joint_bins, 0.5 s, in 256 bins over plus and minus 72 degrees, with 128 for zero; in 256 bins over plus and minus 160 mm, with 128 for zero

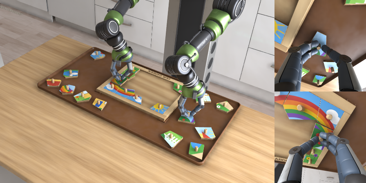R joints -9 -11 87 34 -89 67, 345 -128 49, 3 -6 -100, 46 -89 7, 0, tips 0 -11 145, 12 7 147, -12 6 147. L joints -9 -3 76 -30 -100 -48, 375 229 34, 0 0 -100, -51 86 0, 7, tips 0 12 146, 12 -12 146, -12 -12 146. Torso joints 779. Base. Camera 1420 594 963, -68 -40 -61, -53 85 4

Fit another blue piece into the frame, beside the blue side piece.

129 129 126 128 129 127 0 128 128 128 128 128 128 128 128 128 128 128 128 128 128 128 0 128 126 128 128 130 128 128 131 128 128 128 128 128
